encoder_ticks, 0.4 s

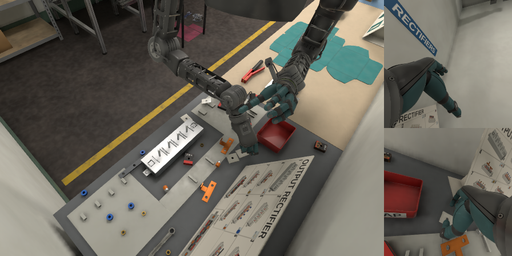R joints 12 12 -66 98 4 -56 30, 325 126 31, -7 8 -99, 75 66 0, 26, tips 16 19 107, 16 75 108, 6 43 74, -10 40 66. L joints -25 3 -15 134 35 0 5, 460 93 395, 77 -61 -15, -50 -44 -75, 96, tips 15 12 123, 21 -106 124, 4 -106 125, -13 -107 122. Torso joints 487. Base. Camera 843 51 805, -56 -16 -81, -31 95 3
2185,2185,1298,3159,2095,1414,2391,26,16,19,107,16,75,108,6,43,74,-10,40,66,1767,2083,1879,3574,2449,2044,2100,96,15,12,123,21,-106,124,4,-106,125,-13,-107,122,487,0,0,2048

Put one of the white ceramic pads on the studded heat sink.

2183,2183,1297,3147,2091,1426,2392,26,16,18,107,16,75,108,6,43,75,-10,40,67,1767,2083,1879,3574,2449,2044,2100,96,15,12,123,21,-106,124,4,-106,125,-13,-107,122,487,0,0,2048
